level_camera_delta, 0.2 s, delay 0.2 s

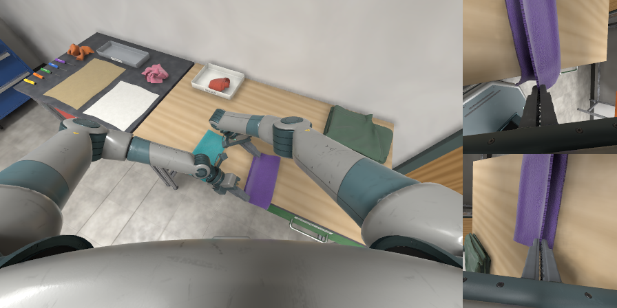R 124 783 448, 66 72 -22, -68 70 23, 4. L 62 783 236, 65 72 -22, 69 -69 -23, 3. Base. Head 0 60. Camera 1609, 0 87 50, 100 0 0

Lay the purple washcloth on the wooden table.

R500499501500500500511 L499499500500500500515 B500500500
